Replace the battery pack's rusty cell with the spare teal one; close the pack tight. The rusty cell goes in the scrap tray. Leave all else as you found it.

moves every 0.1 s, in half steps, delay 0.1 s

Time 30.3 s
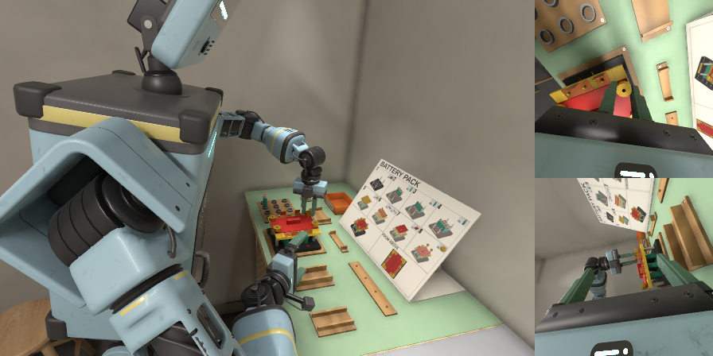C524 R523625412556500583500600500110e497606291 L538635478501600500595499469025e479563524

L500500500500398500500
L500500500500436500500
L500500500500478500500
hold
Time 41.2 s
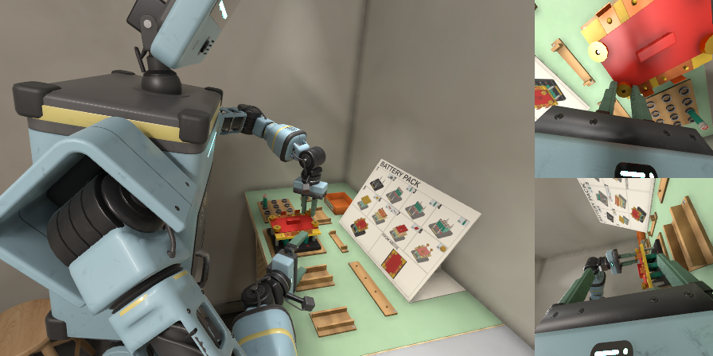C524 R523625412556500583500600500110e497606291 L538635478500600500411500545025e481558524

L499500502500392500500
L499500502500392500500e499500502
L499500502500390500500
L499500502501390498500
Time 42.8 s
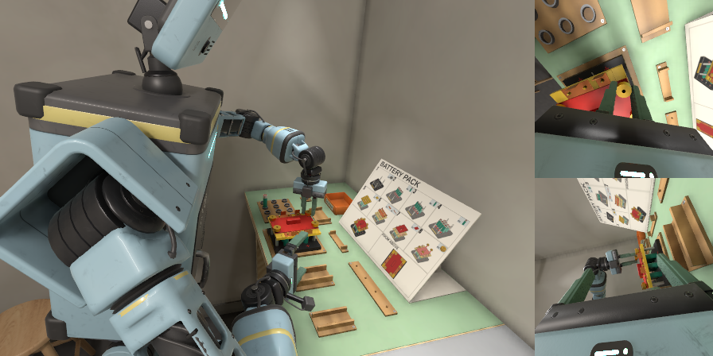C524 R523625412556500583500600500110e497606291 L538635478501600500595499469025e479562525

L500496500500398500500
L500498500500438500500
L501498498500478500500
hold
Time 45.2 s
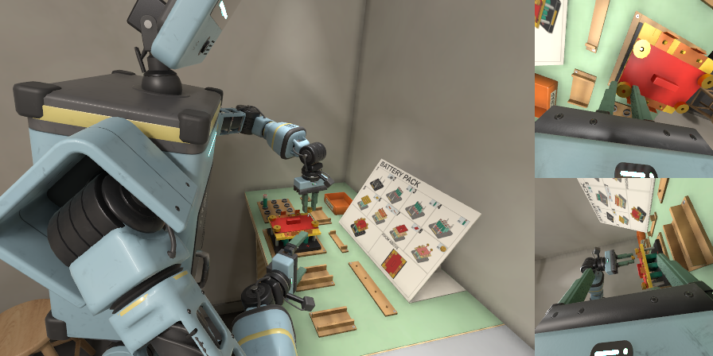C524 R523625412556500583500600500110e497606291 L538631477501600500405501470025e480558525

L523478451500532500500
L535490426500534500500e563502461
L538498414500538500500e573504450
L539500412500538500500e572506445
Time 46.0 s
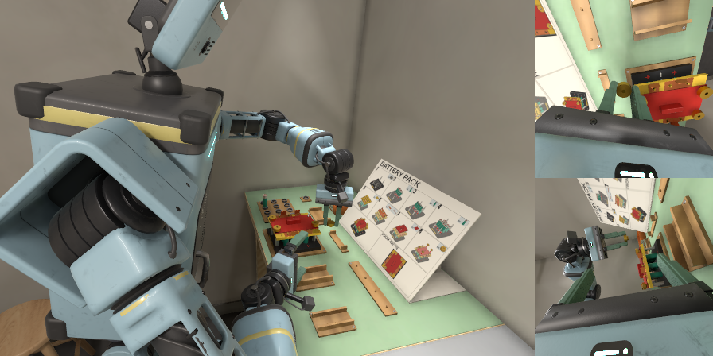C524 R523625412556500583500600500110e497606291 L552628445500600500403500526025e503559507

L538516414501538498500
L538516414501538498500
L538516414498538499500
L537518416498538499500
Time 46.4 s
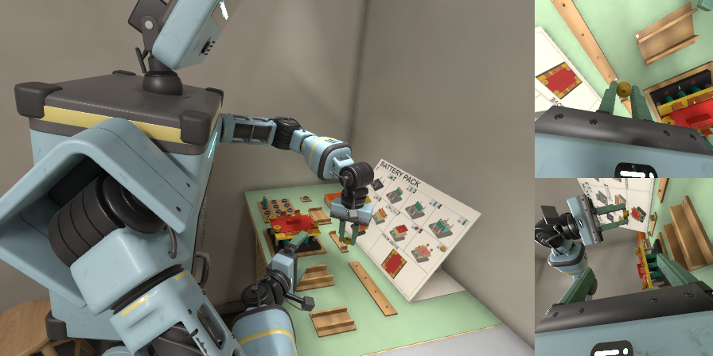C524 R523625412556500583500600500110e497606291 L561632427500600500415500552025e514562490

L538518414500538500500
L538518414501538498500
L538516414499538497500
L537518416498538499500
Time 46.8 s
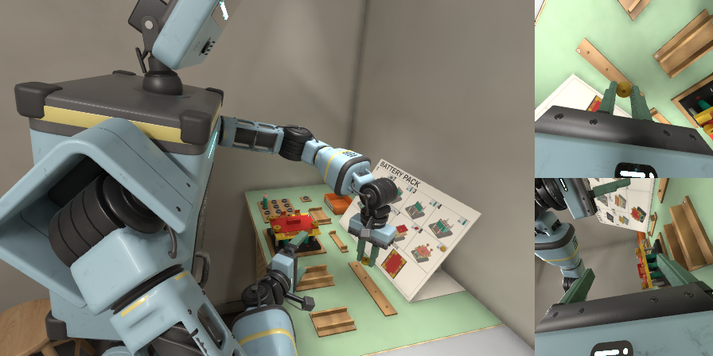C524 R523625412556500583500600500110e497606291 L569636408500600500433500575025e521565470

L535520421500538500500
L531524428500538500500
L524528449499530497500
L514532473499522497500
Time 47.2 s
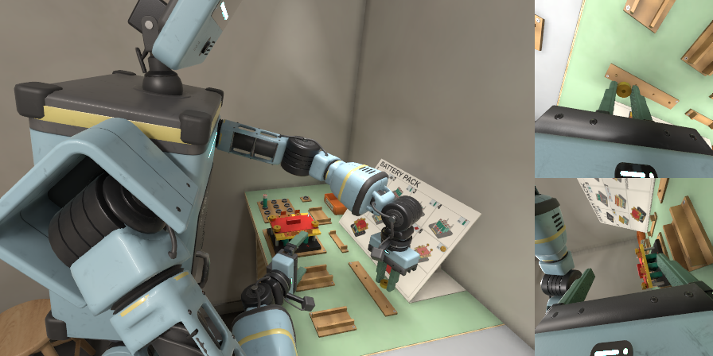C524 R523625412556500583500600500110e497606291 L576641391499600499457500590025e523568446

L505522491500512500500
hold
hold
L500500500
L502504501
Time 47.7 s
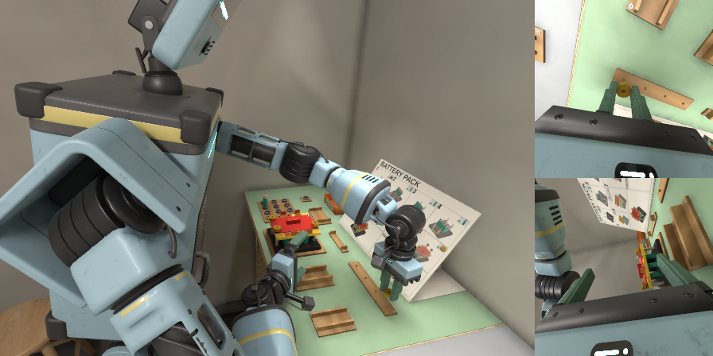C524 R523625412556500583500600500110e497606291 L577644389499600499464500593025e521570439

L504520502501500498500
L504536502
L502540501
L504530500
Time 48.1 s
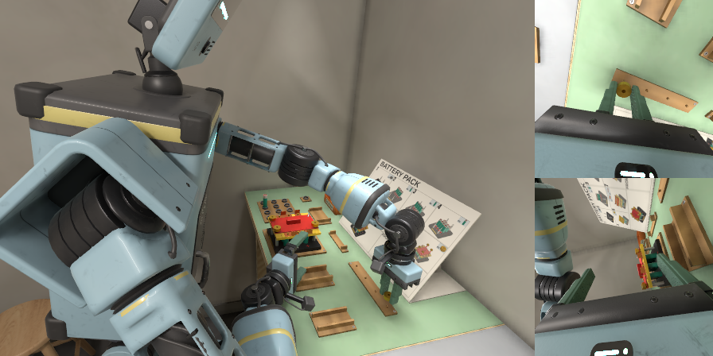C524 R523625412556500583500600500110e497606291 L578648389500600500464500593025e520572436

L503524499
L500520500
L500512500
hold
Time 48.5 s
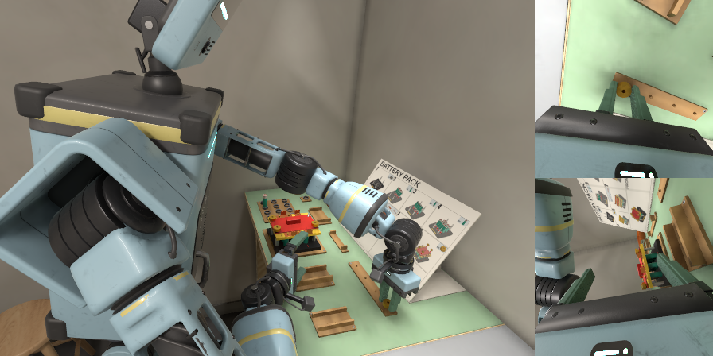C524 R523625412556500583500600500110e497606291 L578654389500600500464500593025e518575432

hold
L500504500500500500510
hold
hold
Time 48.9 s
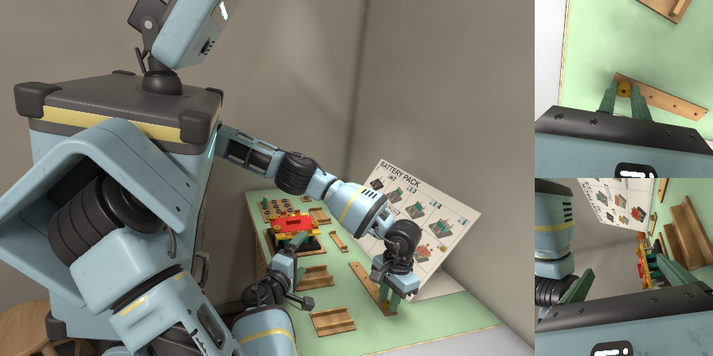C524 R523625412556500583500600500110e497606291 L578654389500600500464500593026e518575431

L500498500
L500494500500502500500
L498472504500508500500
L495450506500516500500
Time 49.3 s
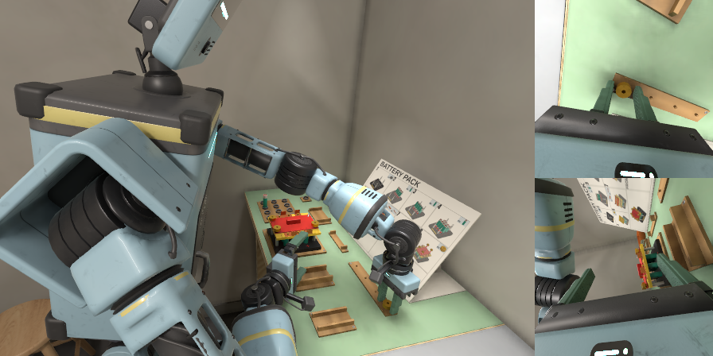C524 R523625412556500583500600500110e497606291 L578655389500600500464500593035e518575431

L482452522500520500500
L464466535500520500500
L455474542500520500500
L444476550500524500500
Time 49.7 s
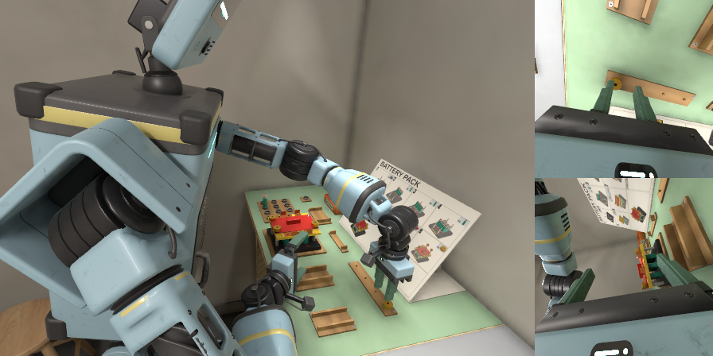C524 R523625412556500583500600500110e497606291 L574645394501600500477500597035e522570448

L432476561499528502500
L424476571499530502500
L423476573499530502500
L422478572501530503500
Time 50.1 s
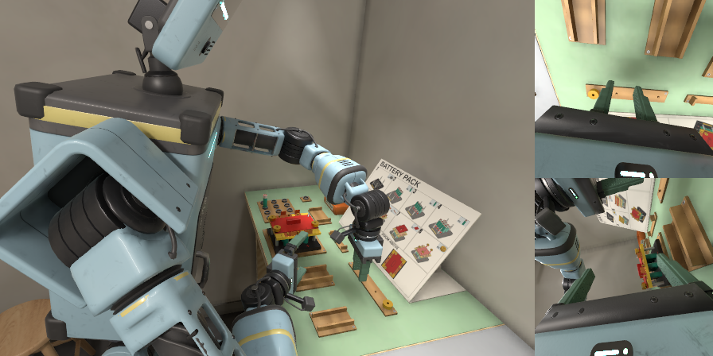C524 R523625412556500583500600500110e497606291 L560640406502600499497501600035e521566471

L421476574502532501500
L421476574500532500500
L421478574499532502500
L421478574501530503500
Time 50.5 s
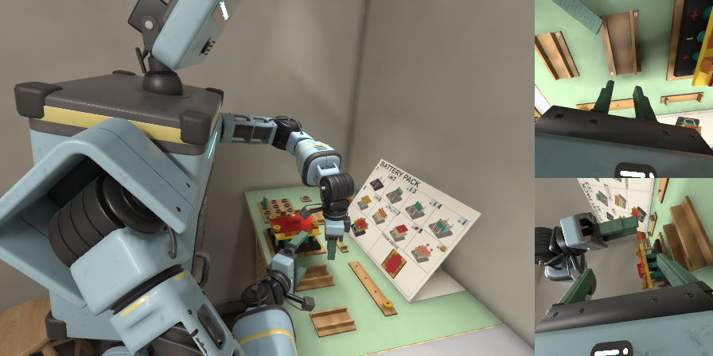C524 R523625412556500583500600500110e497606291 L543635422502600499520500598035e514561492

L421478574502530501500e447472576
L421480574502532501500
L421484574502532501500
L418490574501532503500
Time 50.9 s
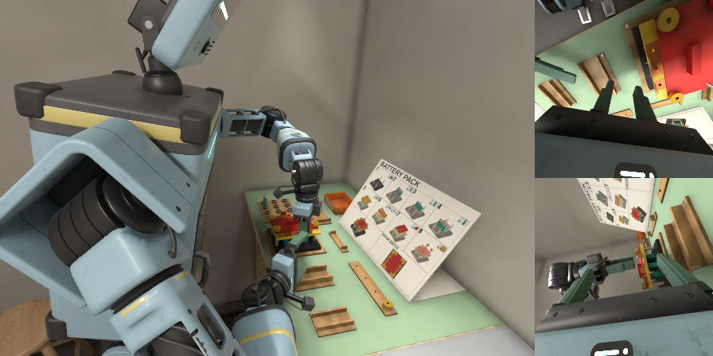C524 R523625412556500583500600500110e497606291 L526630438502600499543500590035e501556509

L421494574501532503500
L439510556500532500500
L464530533500534500500
L485538515502530501500
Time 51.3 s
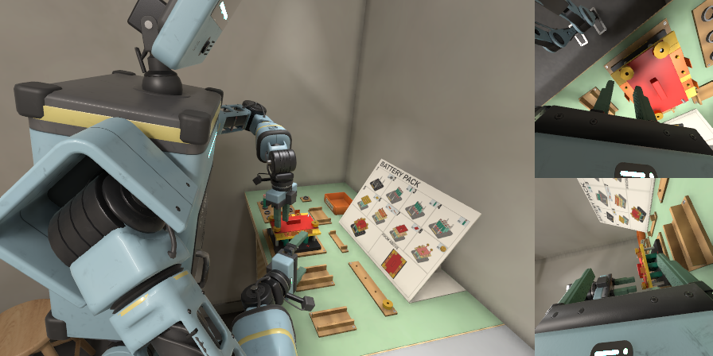C524 R523625412556500583500600500110e497606291 L510629452502600499563499577035e484554523

L496536503502524501500
L500524500500514500500
L500508500500506500500
hold
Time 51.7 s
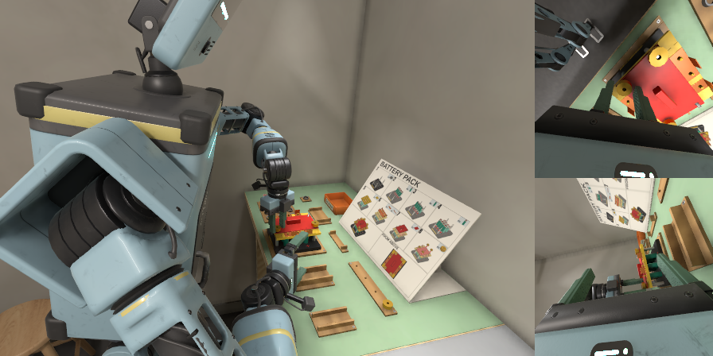C524 R523625412556500583500600500110e497606291 L508636454502600499576499565035e483557523

hold
L500502500500506500497
L499502502500510500500
L499500502502504501500
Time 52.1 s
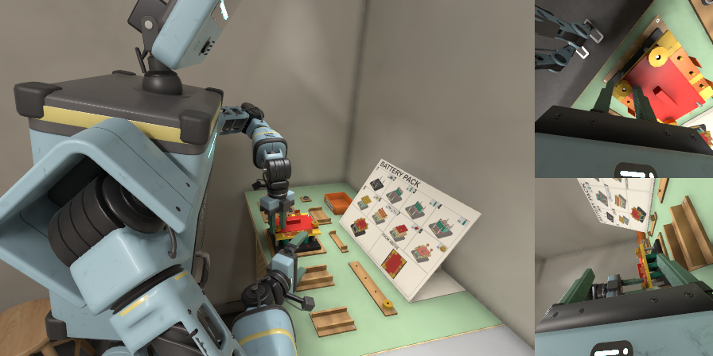C524 R523625412556500583500600500110e497606291 L508636454502600499578499563035e483557523

L500500500500488500500
L501500498500448500500
L500500500500412500483e497506501
L500500500500394500500
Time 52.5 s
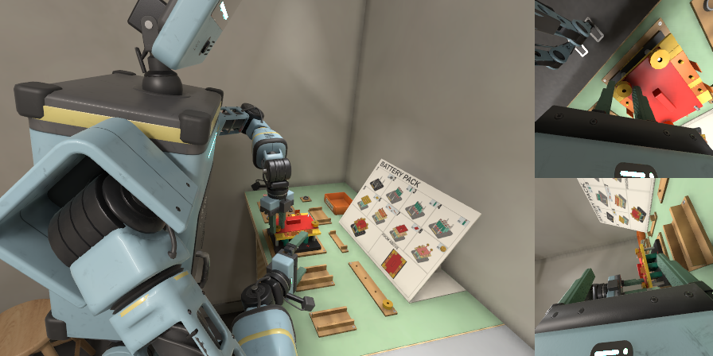C524 R523625412556500583500600500110e497606291 L508637454501600500568499573032e482558523

L500500500498390499500
L498500499498390499500
L498500499500392500500e497508501
L499500497498392499500
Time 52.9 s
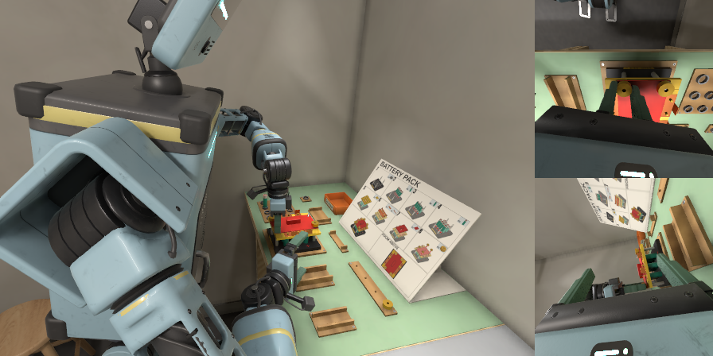C524 R523625412556500583500600500110e497606291 L508637454502600500494500600025e481560524

L499500497498390499500
L499500497498390499500
L499500497498392499500e495508502
L499500497498392499500
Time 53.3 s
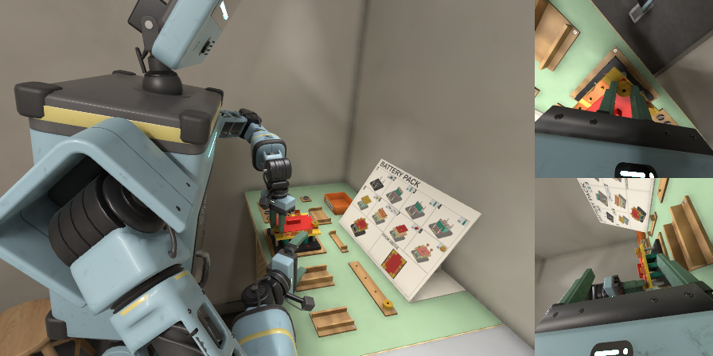C524 R523625412556500583500600500110e497606291 L508636455501600501423500563025e480563524

L500500496498392499500
L500500496496390498500
L502500496496390498500
L502500496498390499500e495506502
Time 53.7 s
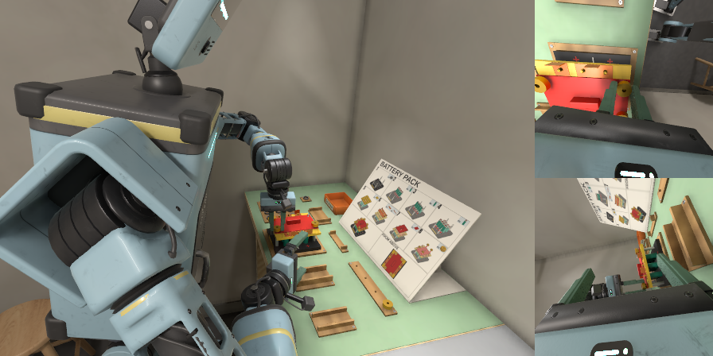C524 R523625412556500583500600500110e497606291 L508636455500600500401501487025e479565524

L502500496498390499500
L504500497498392499500
L504500497498392499500
L504500497499390497500e496508500
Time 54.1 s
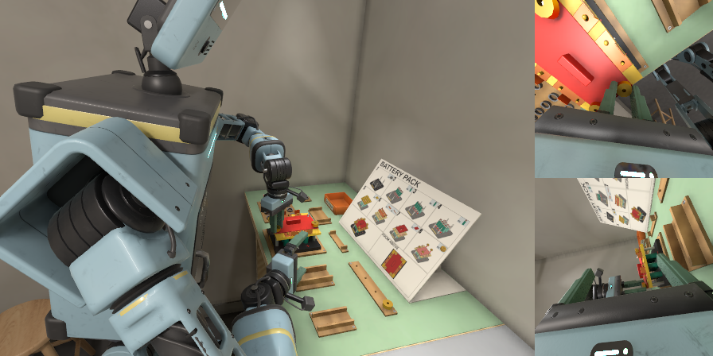C524 R523625412556500583500600500110e497606291 L508636454500600500442500418025e477567524

L504500497499390497500
L505500498498392499500
L504500500498392499500
L504500500498390499500
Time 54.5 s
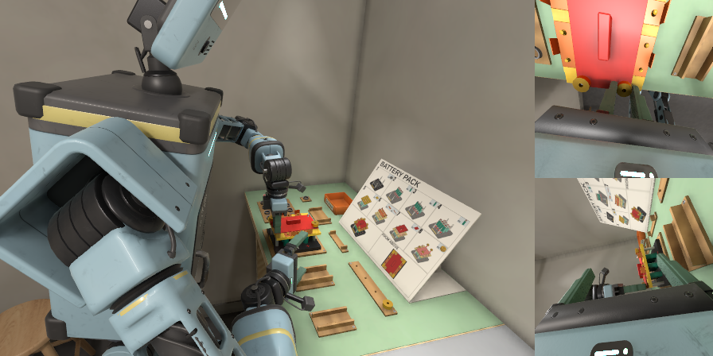C524 R523625412556500583500600500110e497606291 L508636454501600500520499402025e476569524

L504500500500390500500e497506501
L504500500501390498500
L504500502501398498500
L504500502500436500500
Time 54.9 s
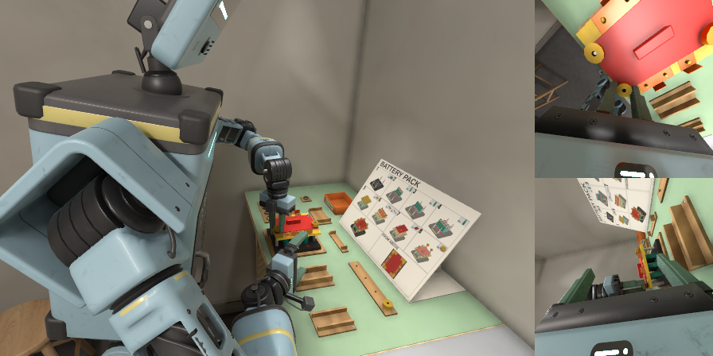C524 R523625412556500583500600500110e497606291 L508636454501600500586499449025e475572524

hold
hold
L502500501501500498500
hold
hold
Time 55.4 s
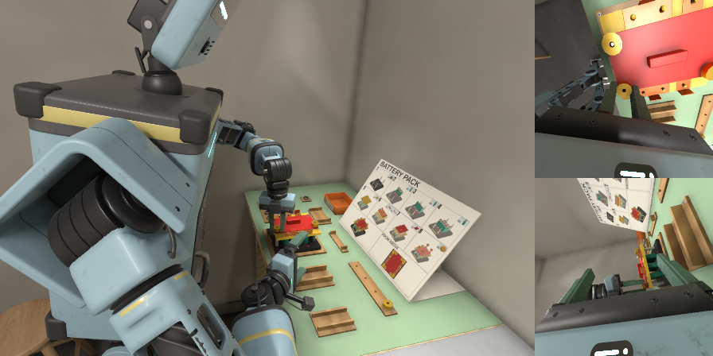C524 R523625412556500583500600500110e497606291 L508636454501600500597499475025e474573524

L502500501500546500510
L502500501500592500508
L502500501501608498500e506482505
L499500502500608500500
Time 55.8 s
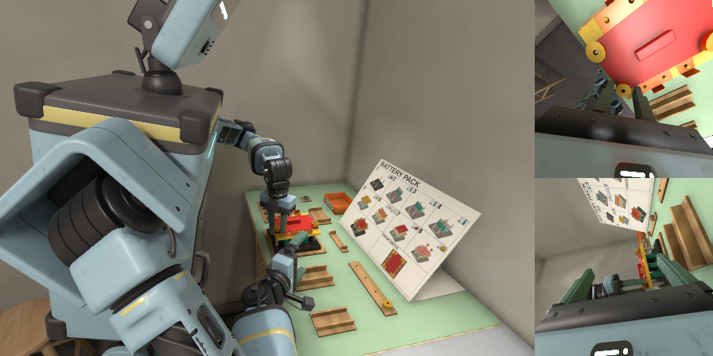C524 R523625412556500583500600500110e497606291 L508636454501600500577499436033e475572524

L500500500500610500500
L500502500500610500500
L500500500500608500500
L500500500500608500500e508484502
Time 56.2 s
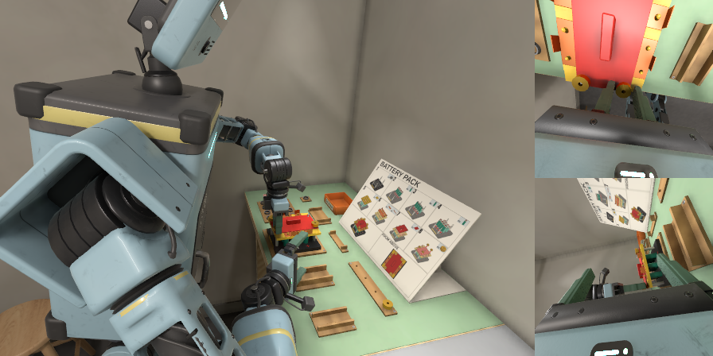C524 R523625412556500583500600500110e497606291 L508636454501600500506499400033e476569524

L500500500500610500500
L500498500500610500500
L500500500500608500500
L500500500500608500500
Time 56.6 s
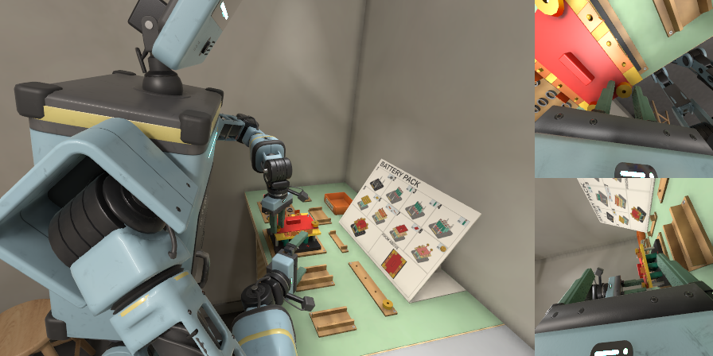C524 R523625412556500583500600500110e497606291 L508636454501600500431500428033e477567524

L500500500500608500500e507486499
L500500500500608500500
L500500500500608500500
L500500500500608500500
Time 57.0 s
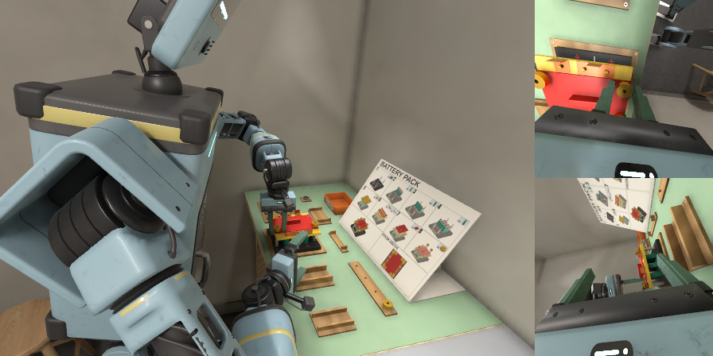C524 R523625412556500583500600500110e497606291 L508636454501600500400501501033e479564524

L500500500501610498500e507486499
L500500500501610498500
L500500500502608501500
L500500500502608501500
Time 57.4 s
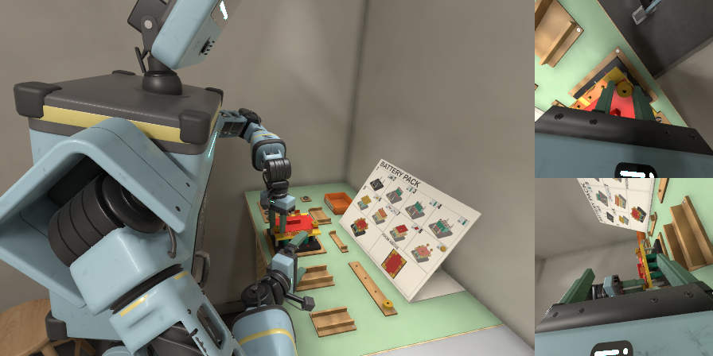C524 R523625412556500583500600500110e497606291 L508636454502600500432501574033e480562524

L500500500500608500500e507484499
L500500500500608500500
L500498500502608501500
L500500500502610501500
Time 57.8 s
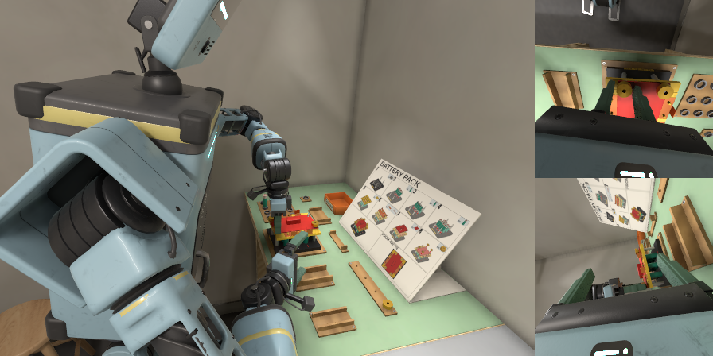C524 R523625412556500583500600500110e497606291 L508636454502600500507500600033e481559524

L500500500500610500500
L500500500500602500500e507484499
L500500500500568500500
L500500500500532500483
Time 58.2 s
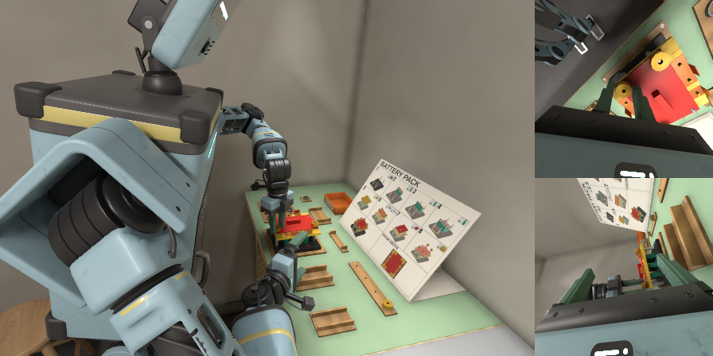C524 R523625412556500583500600500110e497606291 L508636454501600500575499567033e483557523

L500500500500508500500
L500500500500488500500
L502500501500448500500
L502500501500410500500
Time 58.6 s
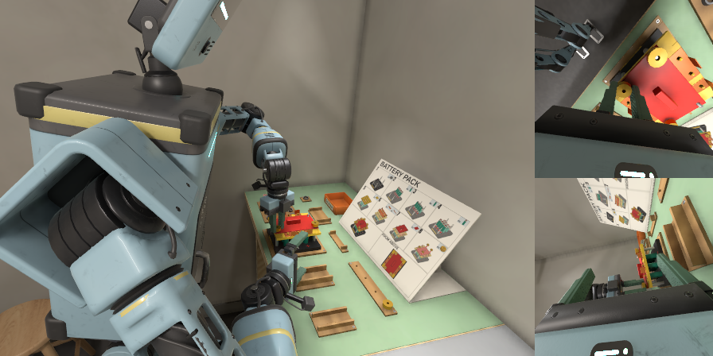C524 R523625412556500583500600500110e497606291 L508636454501600499574499567025e483557523

L500500500500394500500
L500500500500392500500e496508500
L500500500500392500500
L500500500500390500500
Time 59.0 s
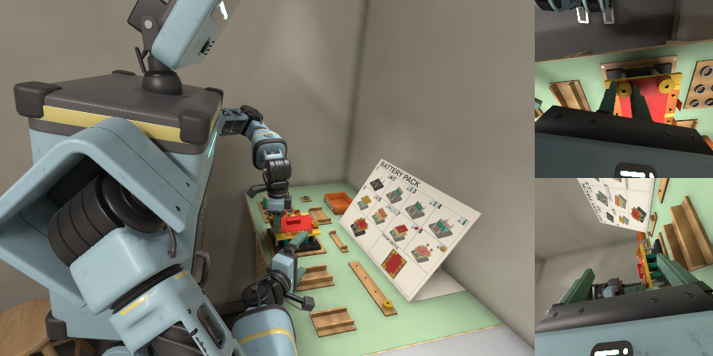C524 R523625412556500583500600500110e497606291 L508636454501600500505500600025e482559524

L500500500500390500500
L500500500498390499500e494508503
L500500500498392499500
L500500500498392499500
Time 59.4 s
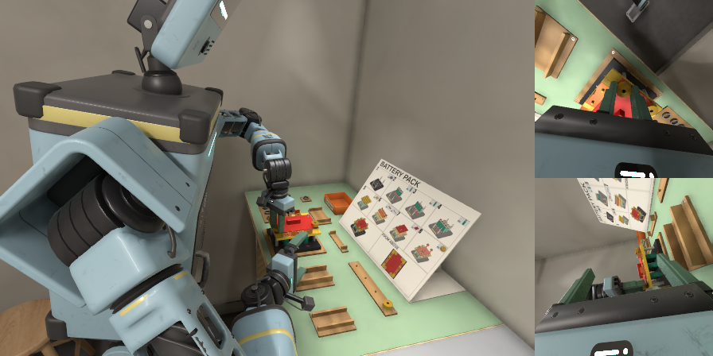C524 R523625412556500583500600500110e497606291 L508636454501600500430501571025e480562524

L501500498498390499500
L501500498498390499500
L501500498498390499500e495506502
L501500498498392499500
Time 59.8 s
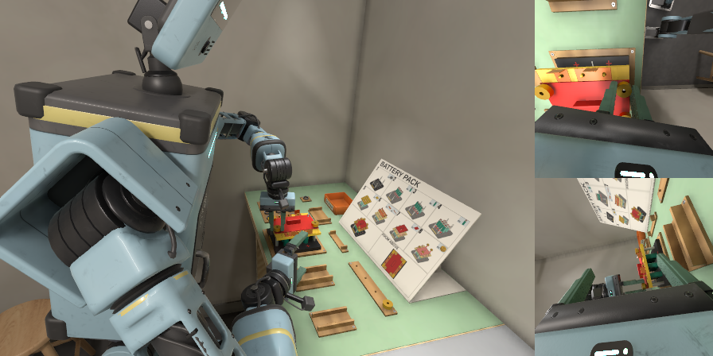C524 R523625412556500583500600500110e497606291 L508636454501600500400501497025e479565524

L501500498498392499500
L501500498498390499500
L501500498498390499500
L501500498498392499500e496506500
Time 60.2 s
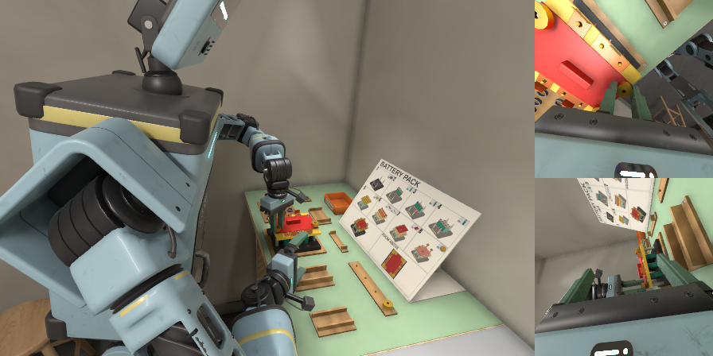C524 R523625412556500583500600500110e497606291 L508636454500600500434500425025e478567524

L503500499500392500500
L503500499500390500500
L503500499500390500500
L503500499498390499500
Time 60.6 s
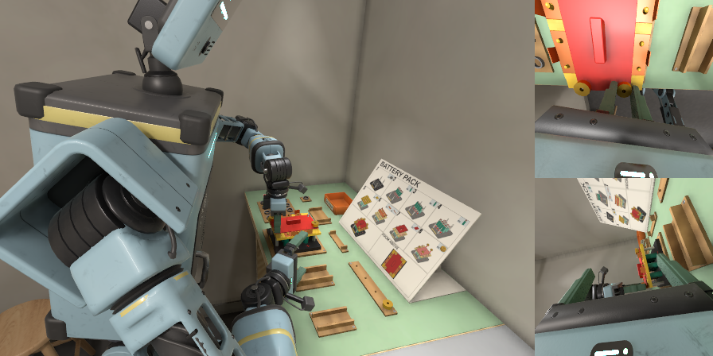C524 R523625412556500583500600500110e497606291 L508636454501600500511499401025e476569524

L503500499498392499500e496506500
L503500499500392500500
L502500501500390500500
L502500501500398500500
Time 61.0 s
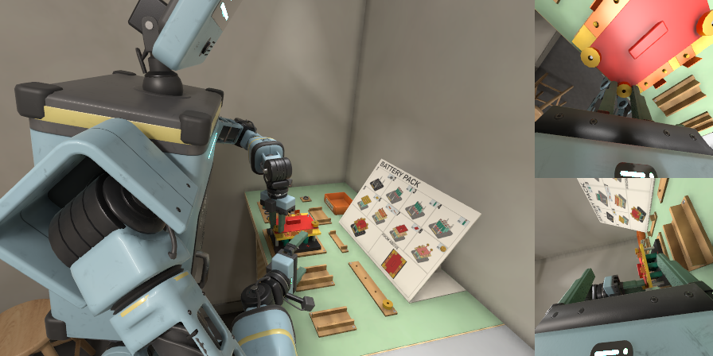C524 R523625412556500583500600500110e497606291 L508636454501600499580499440025e475571524

L502500501500436500500
hold
L502500501500496500500
hold
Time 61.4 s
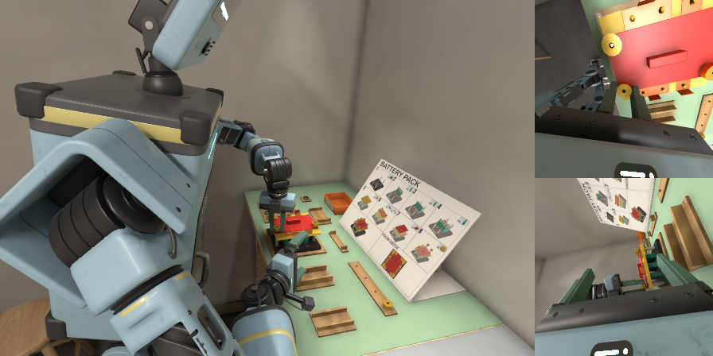C524 R523625412556500583500600500110e497606291 L508636454501600499597499475025e474573524

hold
L502500501501546498510
L502500501501592498508e506484501
L500500500500608500500
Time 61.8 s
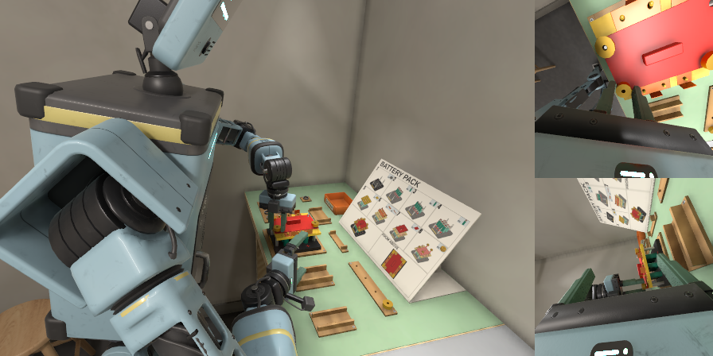C524 R523625412556500583500600500110e497606291 L508636454502600500588498453034e474573524

L498500499500608500500
L498500499500610500500
L500498500500610500500
L500500500502608501500e509486500
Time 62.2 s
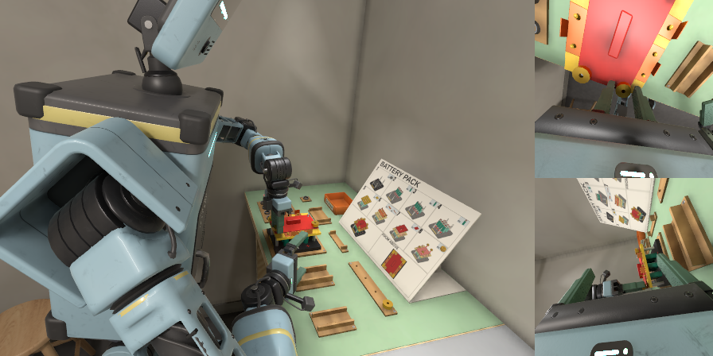C524 R523625412556500583500600500110e497606291 L508636454501600499526499403033e476570524

L500500500500608500500
L500500500500610500500
L499502502500608500500
L500500500500608500500e509486500
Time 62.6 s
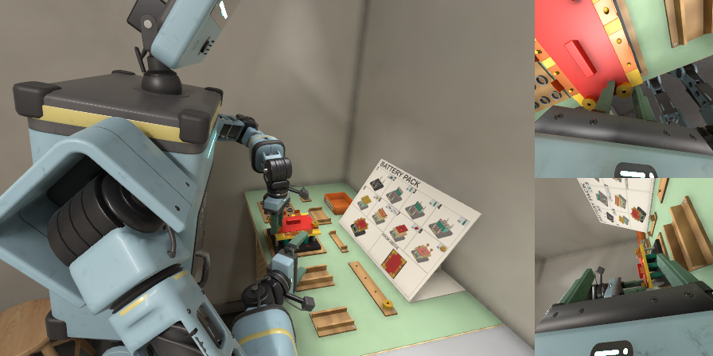C524 R523625412556500583500600500110e497606291 L508636454501600500447500415033e477567524

L500500500500610500500
L500500500500610500500
L500498500501608498500
L500498500501608498500e510486498
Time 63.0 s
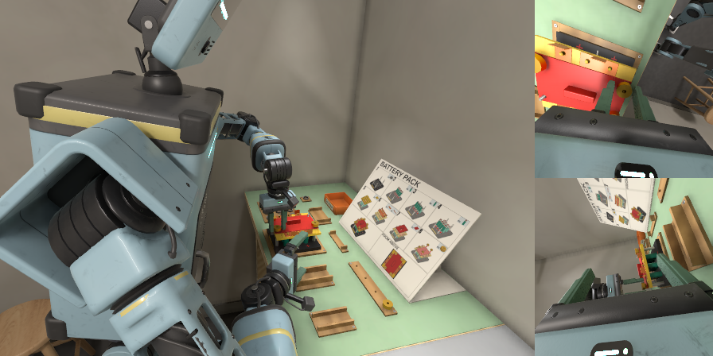C524 R523625412556500583500600500110e497606291 L508636454501600500402501481033e478565524

L500500500502608501500
L500500500502608501500
L500500500500608500500
L500500500500608500500
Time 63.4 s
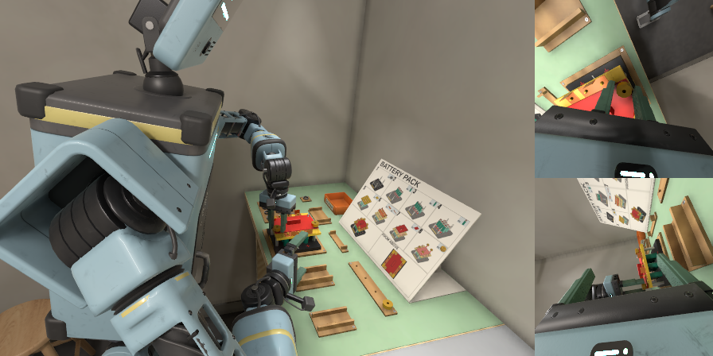C524 R523625412556500583500600500110e497606291 L508636454501600500419501558033e480563524

L500500500502608501500e508484497
L500500500502610501500
L502500501500610500500
L500502500500608500500
